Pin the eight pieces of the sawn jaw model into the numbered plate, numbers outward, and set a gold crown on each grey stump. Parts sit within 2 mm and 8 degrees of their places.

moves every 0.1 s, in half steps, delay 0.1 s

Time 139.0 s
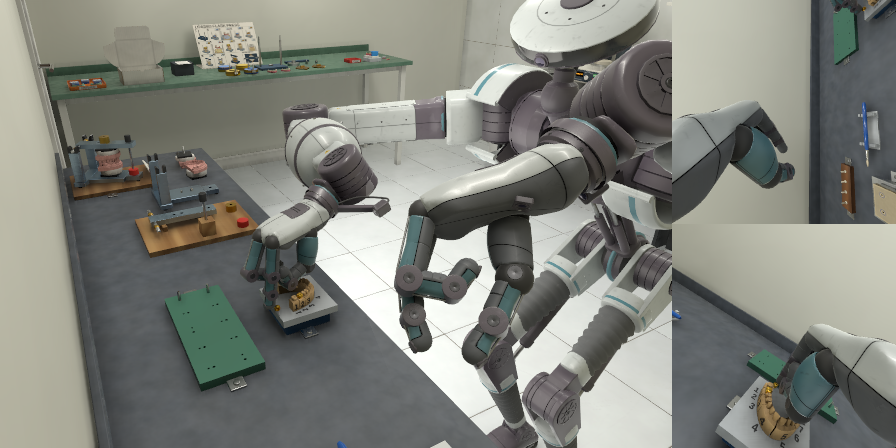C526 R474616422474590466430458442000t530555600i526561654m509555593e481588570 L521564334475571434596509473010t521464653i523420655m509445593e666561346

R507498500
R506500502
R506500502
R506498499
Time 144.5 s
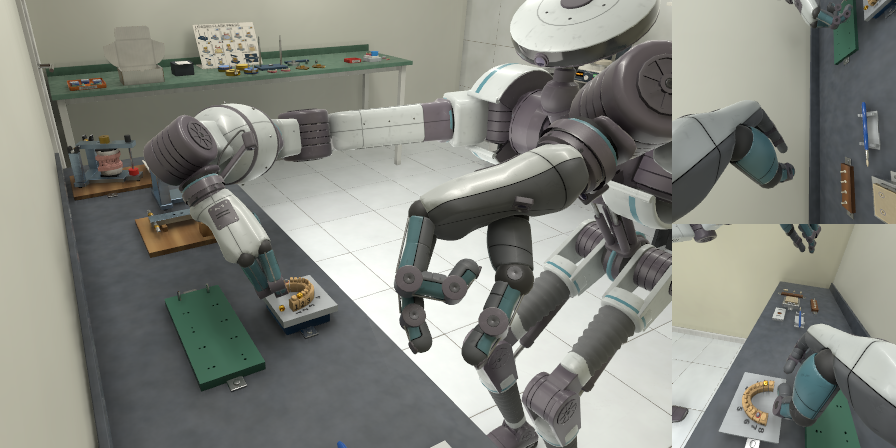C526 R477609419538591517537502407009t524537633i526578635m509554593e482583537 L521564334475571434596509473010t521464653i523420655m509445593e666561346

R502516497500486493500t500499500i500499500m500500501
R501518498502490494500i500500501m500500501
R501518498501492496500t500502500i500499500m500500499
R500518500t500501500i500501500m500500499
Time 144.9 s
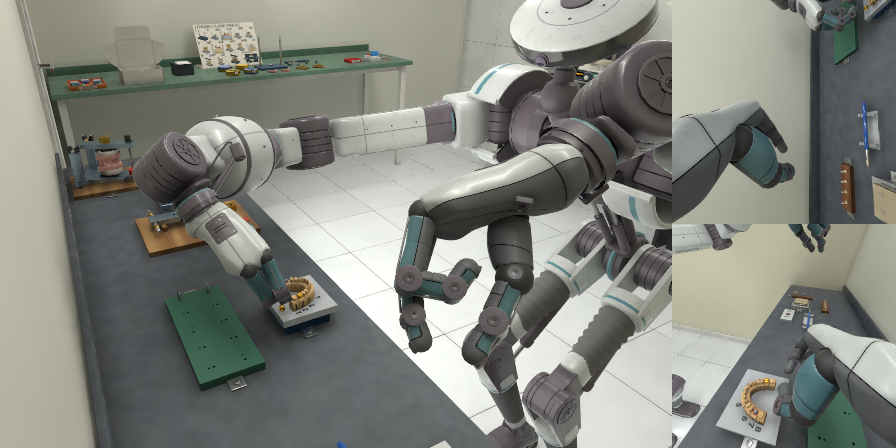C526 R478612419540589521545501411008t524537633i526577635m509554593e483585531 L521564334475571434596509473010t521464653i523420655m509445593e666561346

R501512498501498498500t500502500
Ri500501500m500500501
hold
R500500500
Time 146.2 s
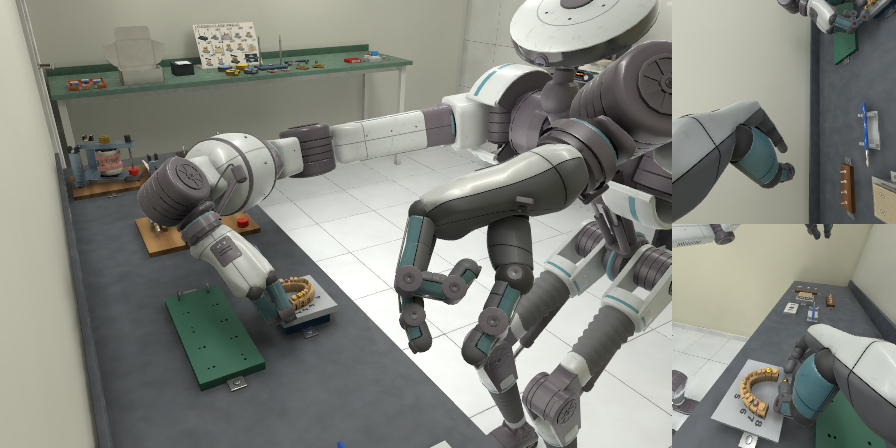C526 R479621419541588522547501412007t524539633i526578635m509554593e483590531 L522564334475571434596509473010t521464653i523420655m509445593e666561346

hold
Rt500503500i500497500
Rt500505500i501495500
hold
Ri500495500
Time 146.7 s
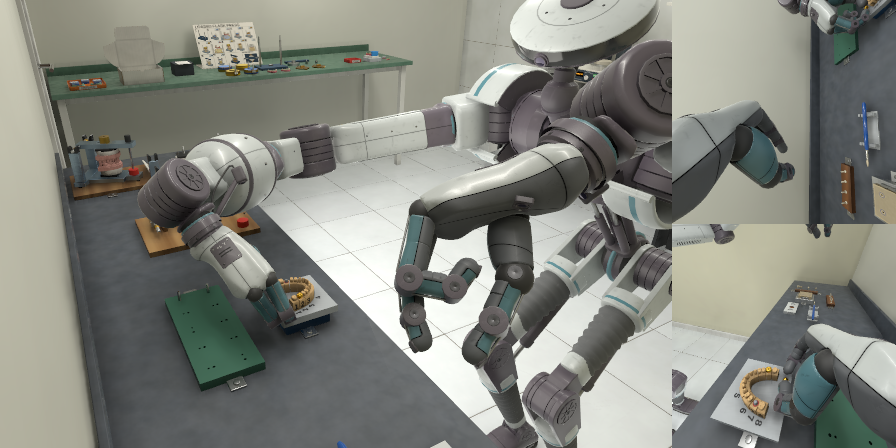C526 R479621419541589522547501412003t525541633i527575635m509554593e483590531 L521564334475571434596509473010t521464653i523420655m509445593e666561346

Rt499502500i500495500
Rt499503500i500495500
Ri501495500
R500502500t500499500i500499500
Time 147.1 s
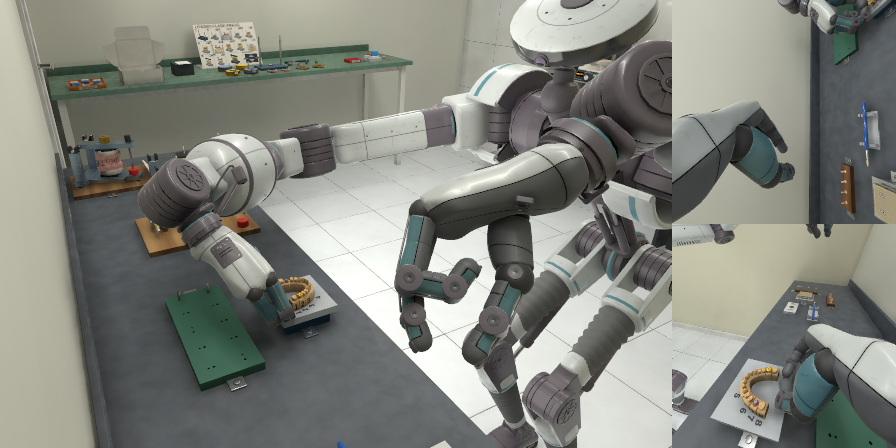C526 R479621419541589522547501412000t524544633i527569635m509554593e483590531 L522564334475571434596509473010t521464653i523420655m509445593e666561346

Rt500501499i500499499m500500497
Ri500499498m500499496
Rt500503499i500497498
Ri500497499m500500496
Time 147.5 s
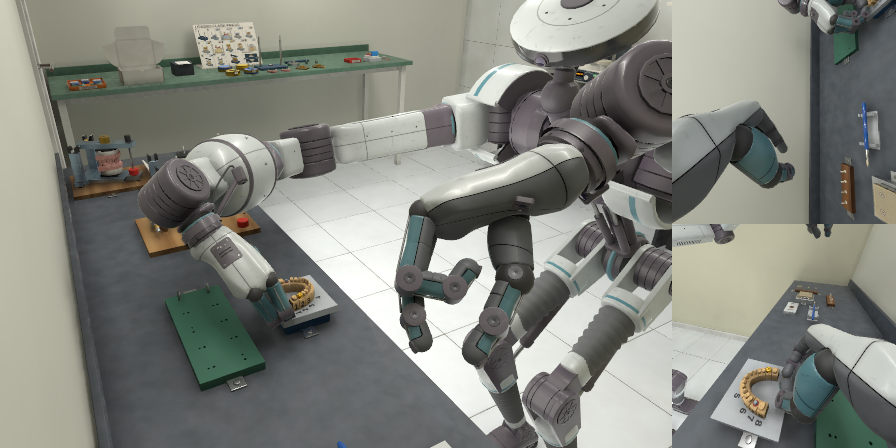C526 R479621419541589522547501412000t524545633i527568635m509554591e483590531 L522564334475571434596509473010t521464653i523420655m509445593e666561346

Rt500502500i500498500m500500496
hold
Rm500500498
hold
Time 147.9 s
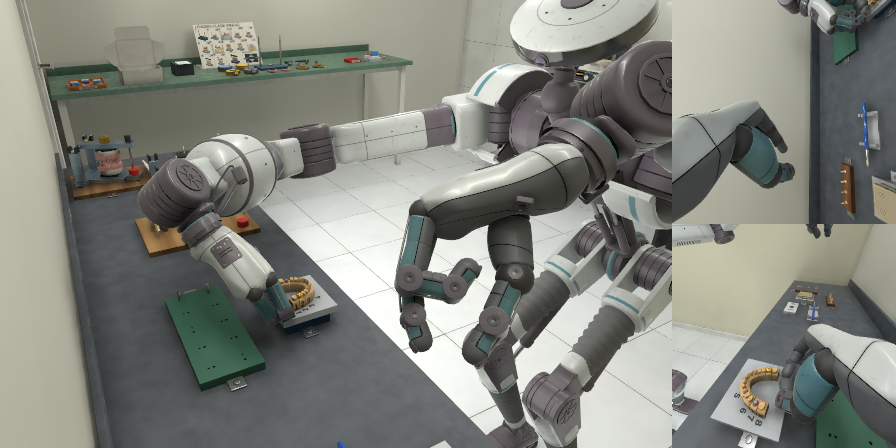C526 R479621419541589522547501412000t525545633i527568635m509554586e483590531 L522564334475571434596509473010t521464653i523420655m509445593e666561346

hold
R500500500
Rt500503499i500497499m500501499
R500498500t500502499i500498499
hold
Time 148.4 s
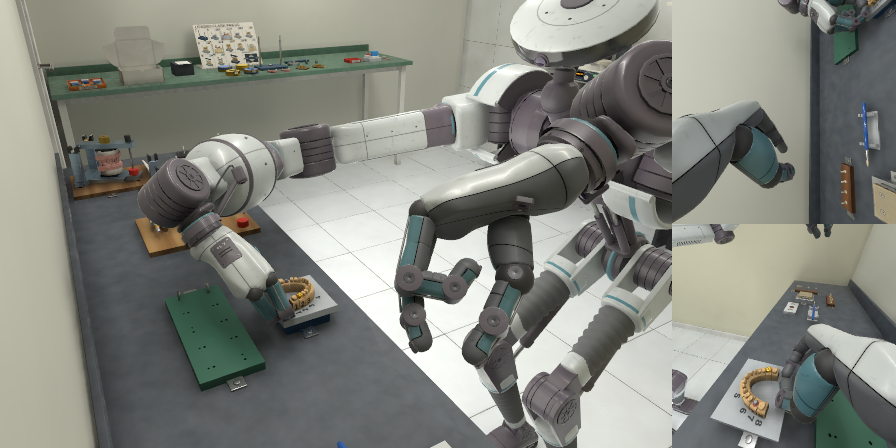C526 R479621419541588522547501412000t524545633i527568636m509554585e483590531 L521564334475571434596509473010t521464653i523420655m509445593e666561346

R500496500
R500494500m500500501
R500490500
R500490500
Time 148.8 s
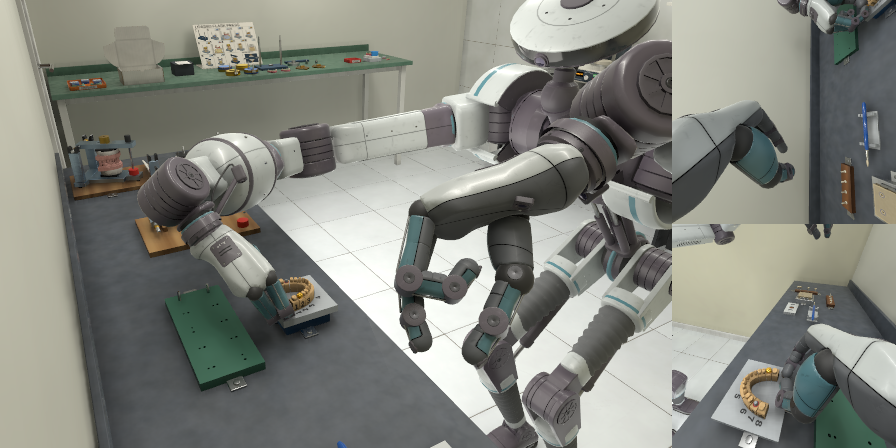C526 R479620419541588522547501412000t524545633i527568635m509555584e483590531 L521564334475571434596509473010t521464653i523420655m509445593e666561346

R500488500499500502500
R497490500496500505500
R494490501496500509500
R487492500492500517500
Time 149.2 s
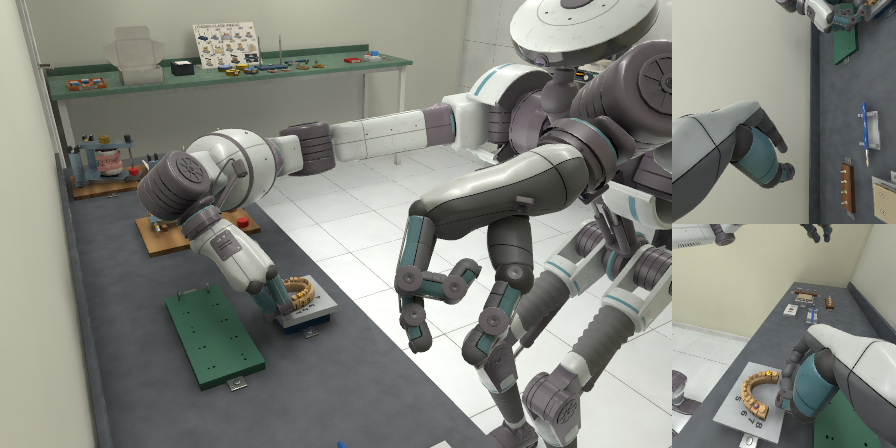C526 R479618419540589521547500412000t524545633i527568635m509555585e483589532 L521564334475571434596509473010t521464653i523420655m509445593e666561346

R483490500487500525500
R477492501482500534500e491482543
R473492503477500541500e490482554
R469492505475502547500e489484562
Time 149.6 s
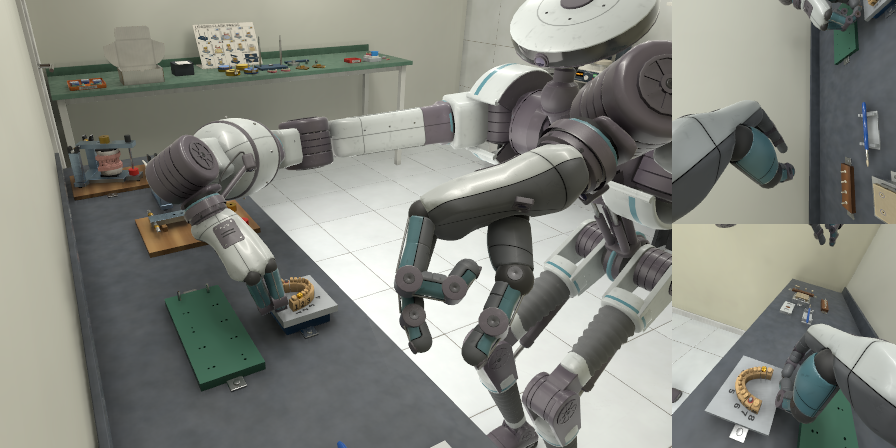C526 R475617419525596514547501412000t524545633i527568635m509555585e482586537 L521564334475571434596509473010t521464653i523420655m509445593e666561346

R468496503473502550500e491492566
R465500504473500553500e494498568
R463502503472500554500e496500569
R462504501471500556500
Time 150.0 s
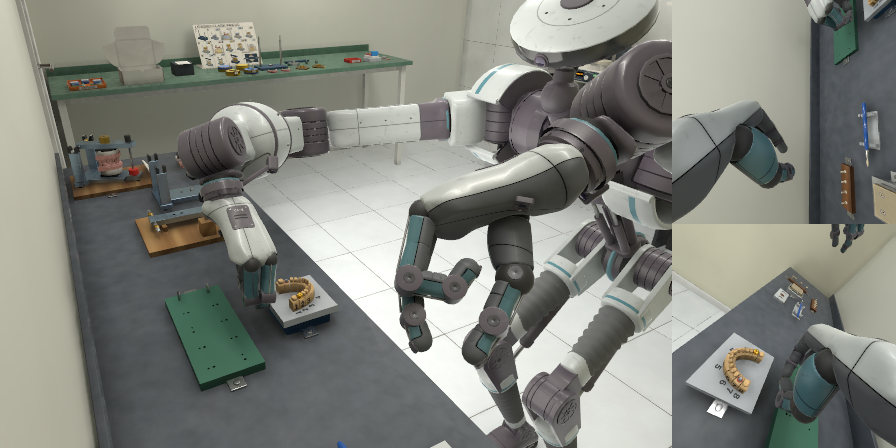C526 R467616419491600497546501411000t524545633i527568635m509555585e480584550 L521564334475571434596509473010t521464653i523420655m509445593e666561346

R462508501470500557500
R463512503471500556500
R463514503473500553500
R466514502474500548500i501498499
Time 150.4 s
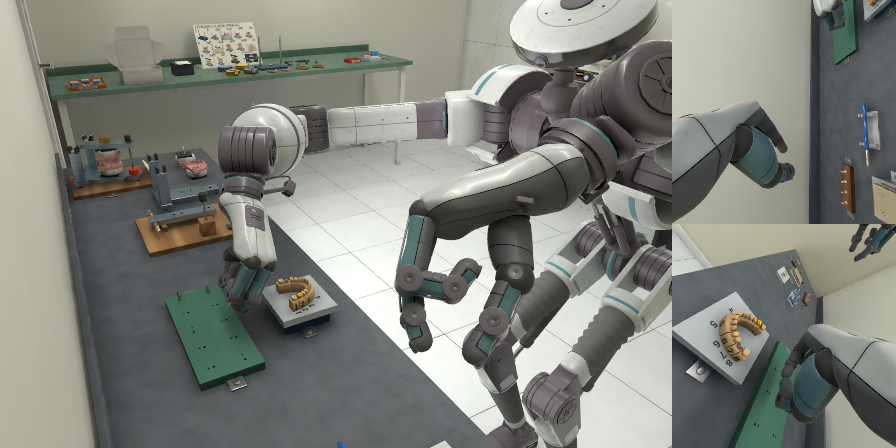C526 R457617418454586478546501411000t524545633i527568635m509555585e480587563 L522564334475571434596509473010t521464653i523420655m509445593e666561346

R469516502477500545500t501502500i501497499m500500499e508530546
R472516501479500539500e509534534
R477516501483500532500t500503499m500500498
R484518501488500523500
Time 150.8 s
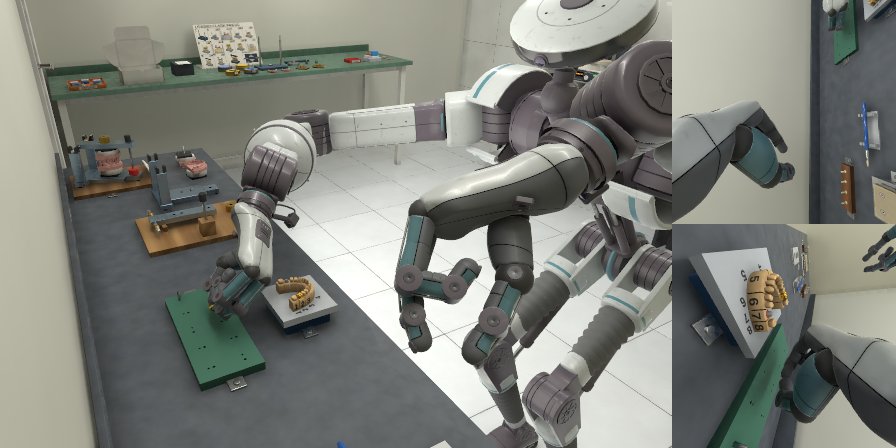C526 R450619418431563465545500411000t525546633i528567635m509555584e482593572 L521564334475571434596509473010t521464653i523420655m509445593e666561346

R490518500494500515500
R493518500497500508500i500498499
R498516499m500500501
R500514500m500500502
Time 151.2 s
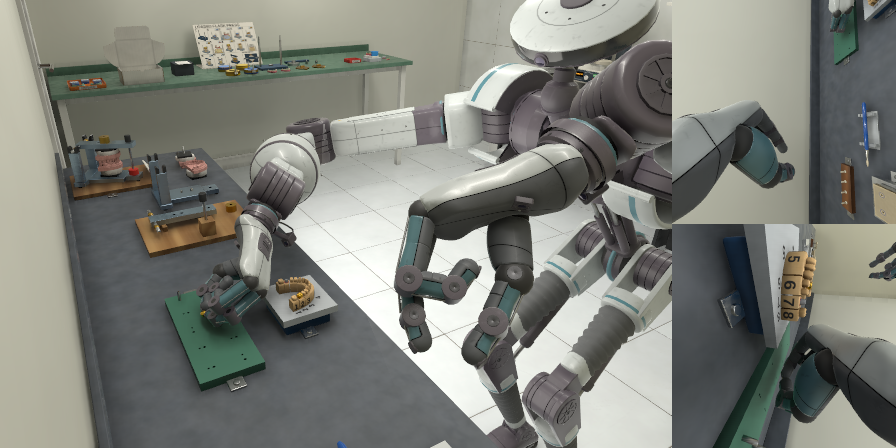C526 R447621417424553462545500411000t524546633i528567635m509555583e483599574 L521564334475571434596509473010t521464653i523420655m509445593e666561346

R500510500
R499506502
R499506502
hold
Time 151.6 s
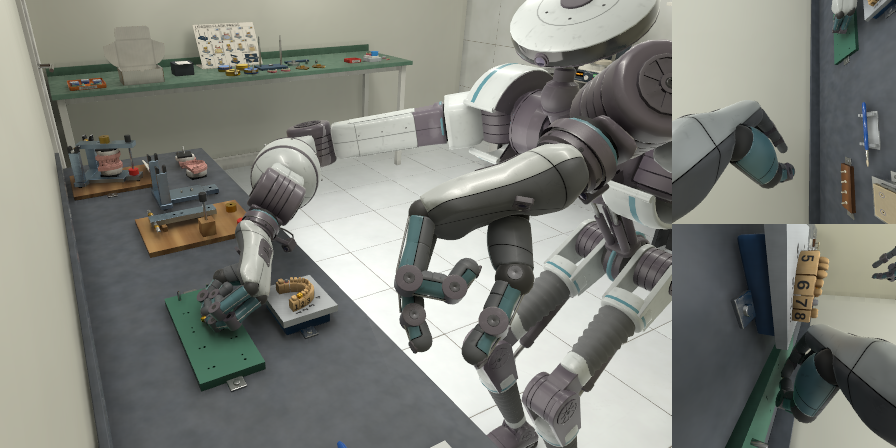C526 R447624418424553462545500411000t524546633i528567635m509555585e484600574 L521564334475571434596509473010t521464653i523420655m509445593e666561346

hold
hold
Rt500501500i500499500
Rt501500500i500499500
Rt500499500i500501500
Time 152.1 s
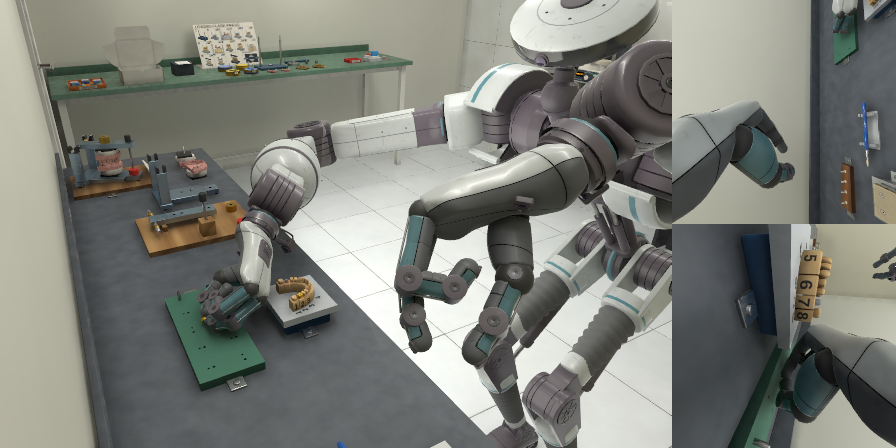C526 R447624418424553462545500411000t524546633i528567635m509555585e484600574 L521564334475571434596509473010t521464653i523420655m509445593e666561346

hold
Rt500498500i500502500
Rt500497500i499505500m500500502
Rt500494500i499508500m500499505
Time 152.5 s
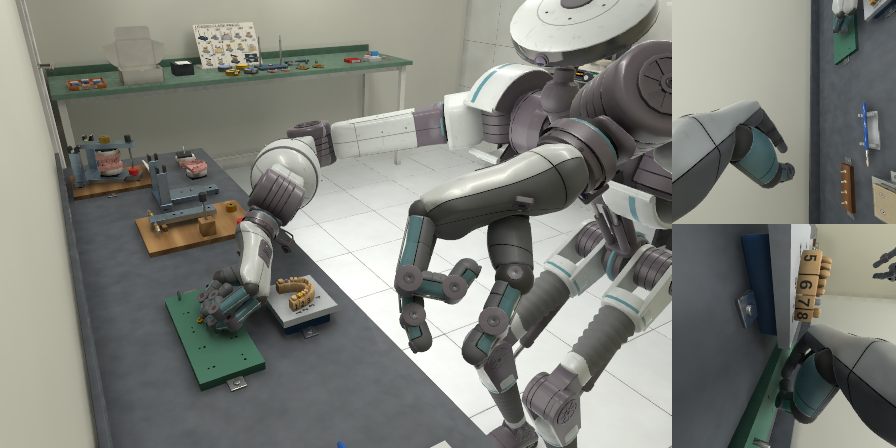C526 R447624418424553462545500411000t524544633i528568635m509555585e484600574 L521564334475571434596509473010t521464653i523420655m509445593e666561346

Rt500494500i499508500m500499506
Rt500497500m500500505
hold
hold
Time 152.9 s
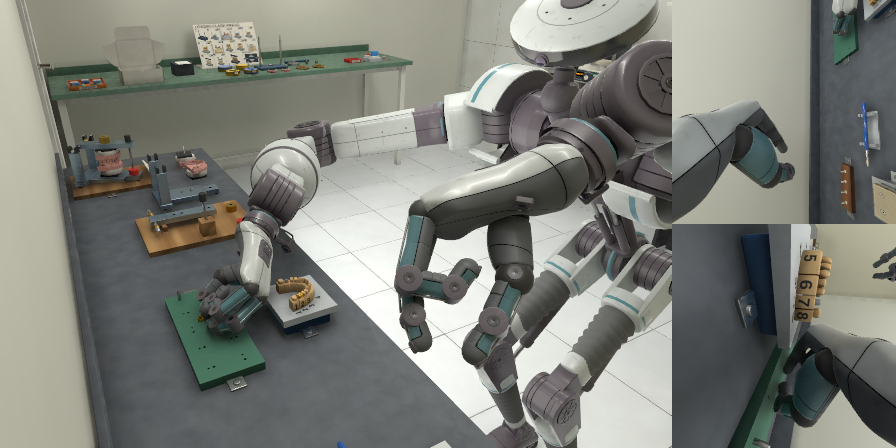C526 R447624418424553462545500411006t524539633i527577635m509554593e484600574 L521564334475571434596509473010t521464653i523420655m509445593e666561346

Rm500500501
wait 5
R500498500
R500492500
R501482498
R500478500500502497500
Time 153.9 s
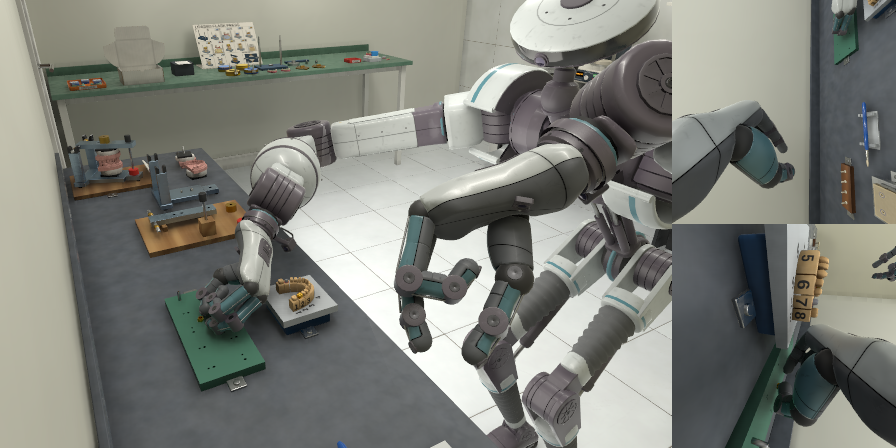C526 R447623418424553462545500411006t524539633i527577635m509554593e484600574 L521564334475571434596509473010t521464653i523420655m509445593e666561346

R498478499502504491500
R498480499504508481500
R497480498507512470500
R494480498511514458500e489458467
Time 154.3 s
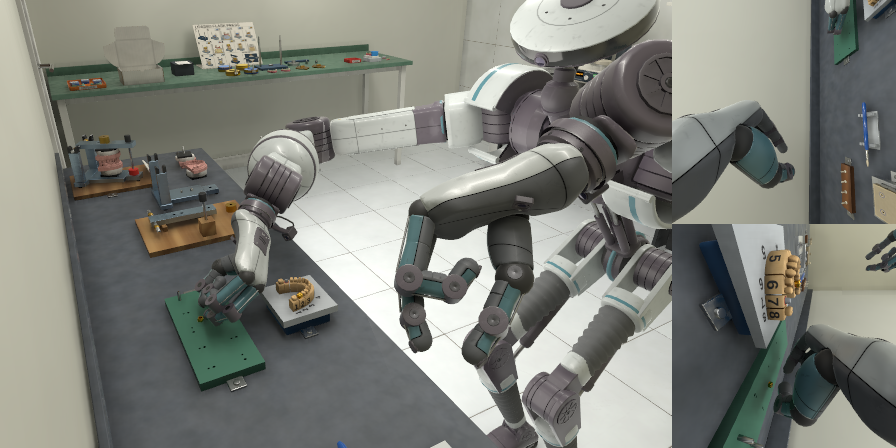C526 R447619418428560466542498409006t524539633i527577635m509554593e483597573 L521564334475571434596509473010t521464653i523420655m509445593e666561346

R492478497514518451500e489456457
R491476496515520446500e491460451
R491480496516522442500e493466445
R488486499516522442500e494472444
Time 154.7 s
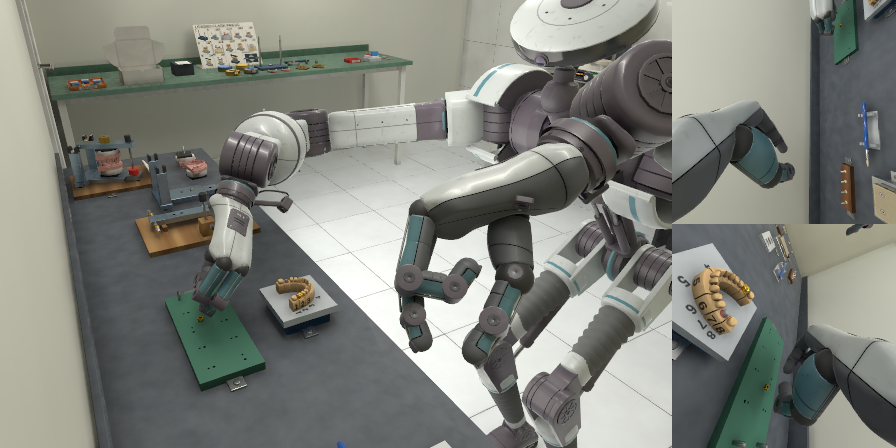C526 R446616418449584480529495404006t524539633i527577635m509554593e481589565 L522564334475571434596509473010t521464653i523420655m509445593e666561346

R488490499516522442500e497478443
R490494497514520448500
R490496497512516454500
R493506500510514463500
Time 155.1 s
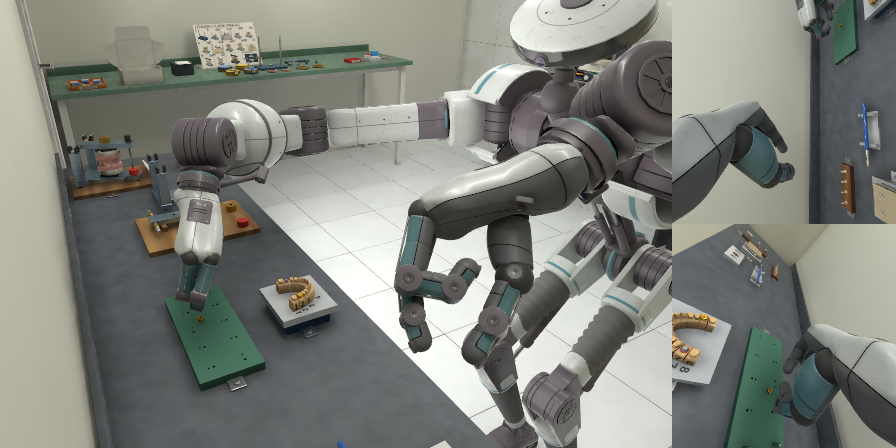C526 R446615418483598495513497401006t524539633i527577635m509554593e480585554 L521564334475571434596509473010t521464653i523420655m509445593e666561346

R493512500508510476500
R496510499505506486500
R500506500
hold
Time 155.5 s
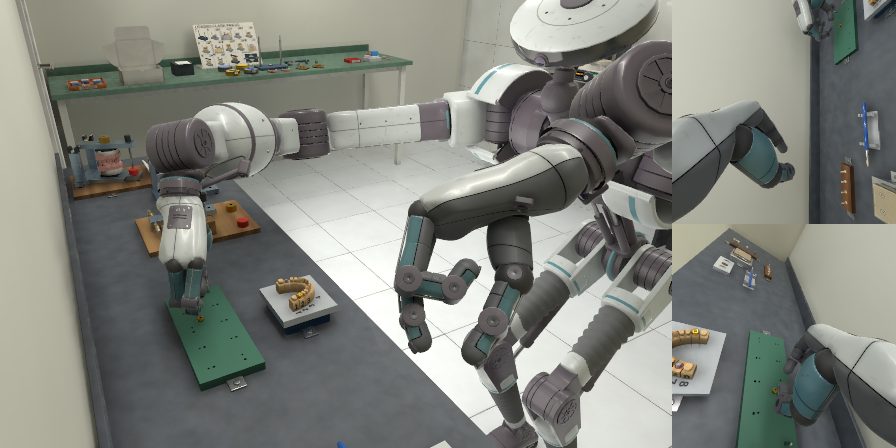C526 R445617418499600500507501400006t524539633i527577635m509554593e481585547 L521564334475571434596509473010t521464653i523420655m509445593e666561346

hold
hold
R497496500498506496500
R496490502497512490500
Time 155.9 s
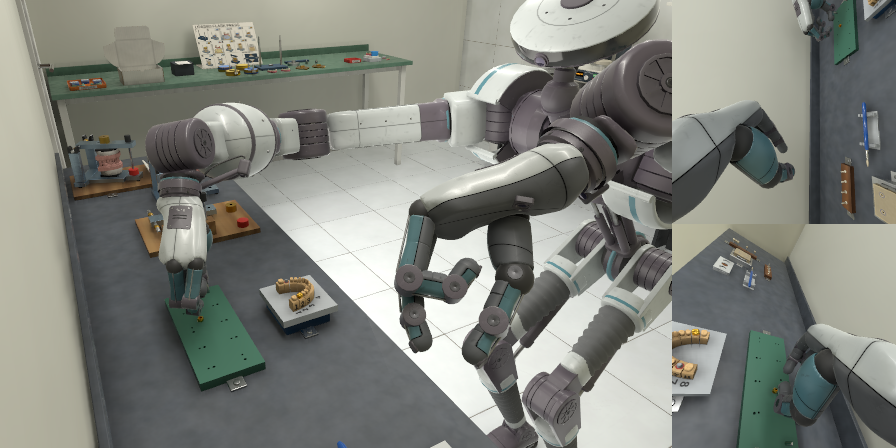C526 R445617418499600500506501400006t524539633i527577635m509554593e481585547 L521564334475571434596509473010t521464653i523420655m509445593e666561346

R495490504496520482500
R495492504495526476500
R494496505493534470500e501510523
R491498506489538467500e499510529
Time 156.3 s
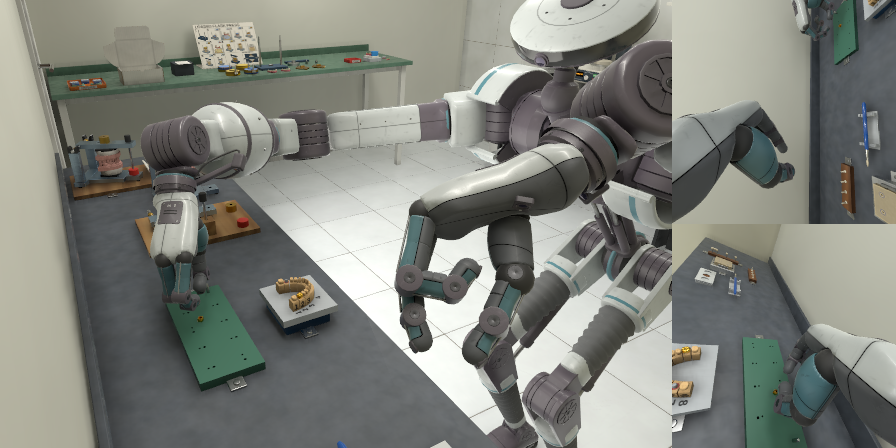C526 R445615419512599497491498400006t524539633i527577635m509554593e481586548 L522564334475571434596509473010t521464653i523420655m509445593e666561346

R491504508491540466500
R491506508491540466500
R494510508491538468500
R494514508491534471500
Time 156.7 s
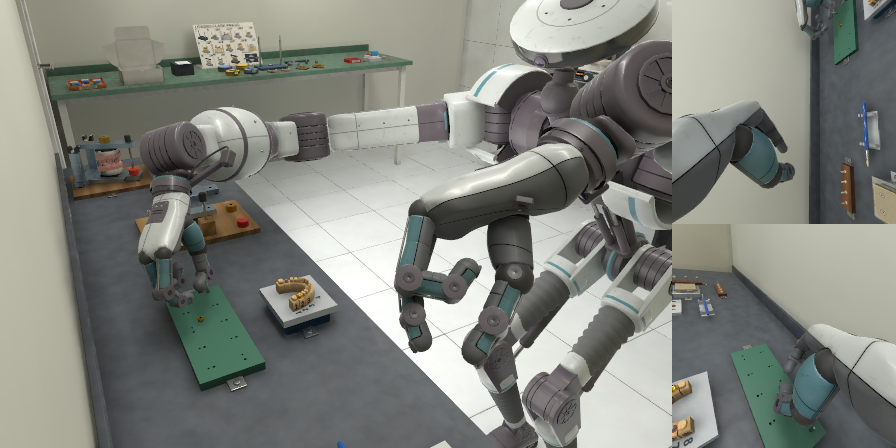C526 R444615420533593484463497407006t524539633i527577635m509554593e480589554 L521564334475571434596509473010t521464653i523420655m509445593e666561346

R495518506494524478500
R498520503496516485500
R499512502
hold
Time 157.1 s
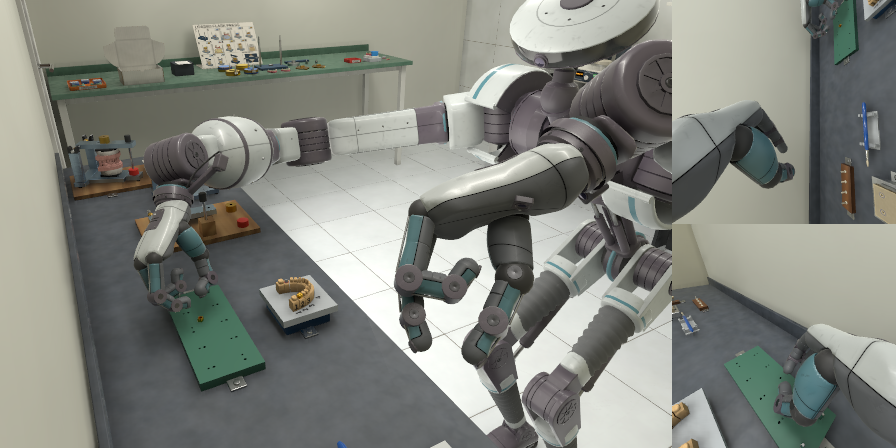C526 R444618420542587475448500414006t524539633i527577635m509554593e481593559 L521564334475571434596509473010t521464653i523420655m509445593e666561346

hold
R504516498
R505530496
R505538496
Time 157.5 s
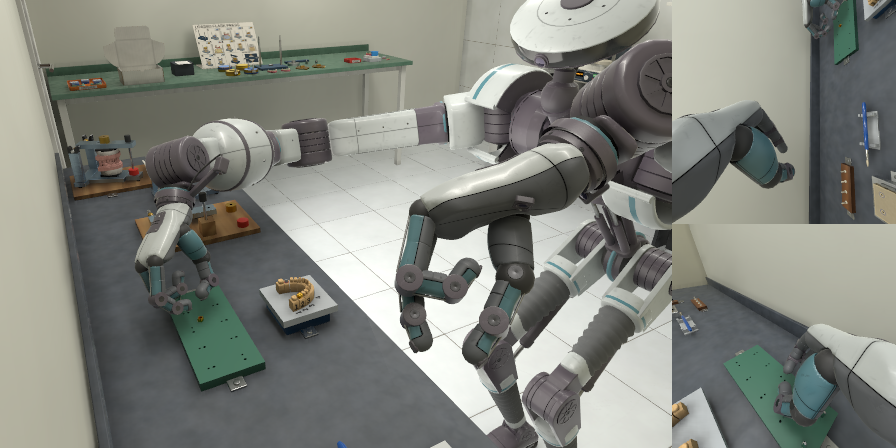C526 R444620420542587475448500414006t524539633i527577635m509554593e481594559 L522564334475571434596509473010t521464653i523420655m509445593e666561346

R501530498
R501526498
R500518500e500502503
R500510500
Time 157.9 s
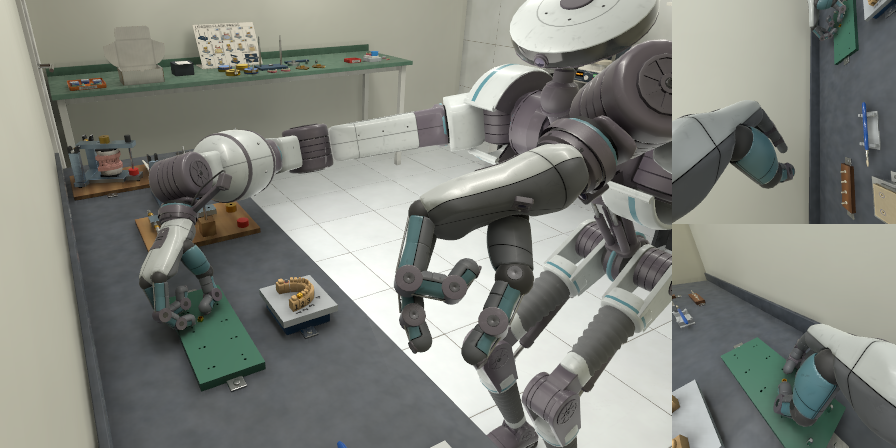C526 R445626420542587475448500414006t524539633i527577635m509554593e482598559 L521564334475571434596509473010t521464653i523420655m509445593e666561346

hold
hold
Rt500503500i500496500
Rt500505500i501495500
Ri501495500
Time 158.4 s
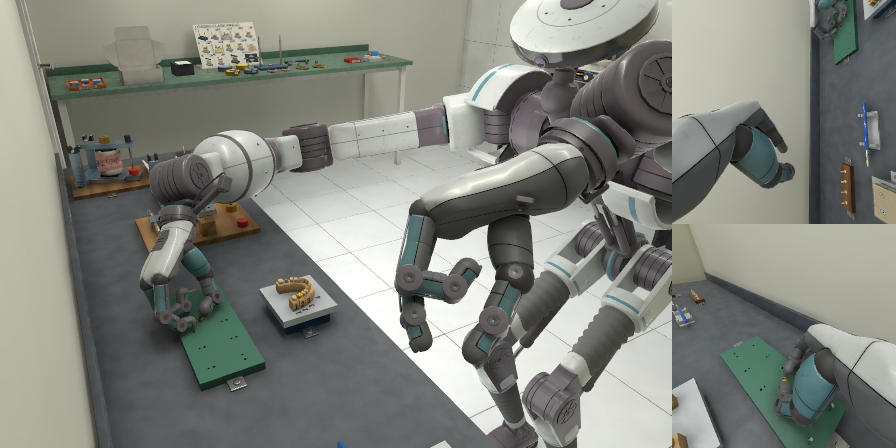C526 R445627420542587475448500414005t524540633i527576635m509554593e482597560 L522564334475571434596509473010t521464653i523420655m509445593e666561346

Rt499503500i500495500
Rt499503500i500495500
Ri500495500
Rt500499500i500499499
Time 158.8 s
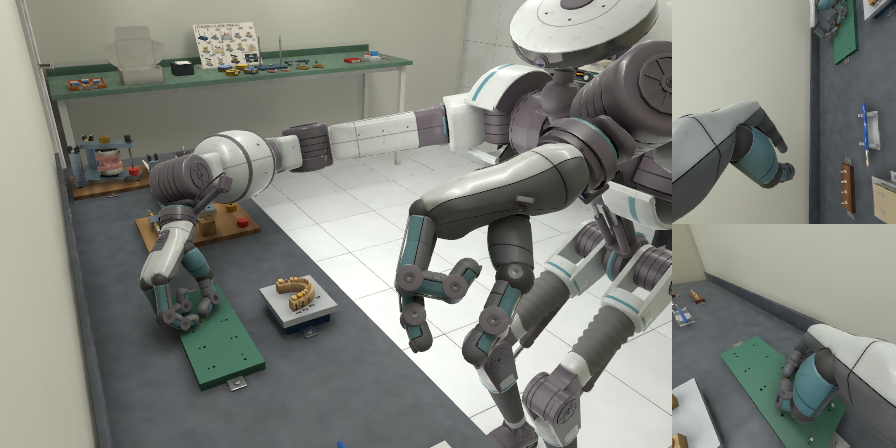C526 R445627420542587475448500414000t524544633i527570636m509554593e482597560 L522564334475571434596509473010t521464653i523420655m509445593e666561346

Rt500501499i500498498m500500499
Rm500499496
Rt500503499i500497499
Rm500500496
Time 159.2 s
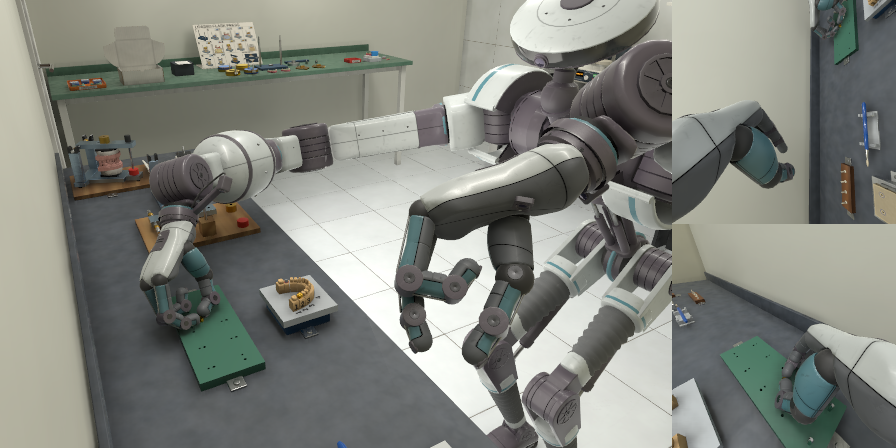C526 R445627420542587475448500414000t525544633i527568635m509554591e482597560 L522564334475571434596509473010t521464653i523420655m509445593e666561346

Rm500500496
Rm500500496
Rm500500497
hold
